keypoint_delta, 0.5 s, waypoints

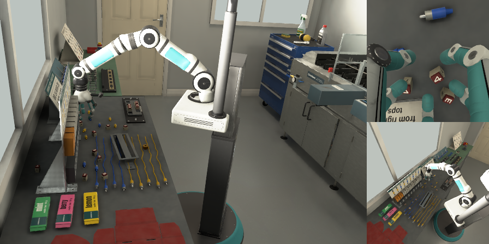R -476 821 1749, 5 100 4, -76 7 -64, 63, tips 0 -39 147, 37 -12 146, 23 32 146, -23 32 147, -37 -12 146. Base. Camera 883, 4 42 90, 100 -8 0

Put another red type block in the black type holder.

R501521499498500498503501506t500504500i497501500m498498500r502497500l503501500 B500501500
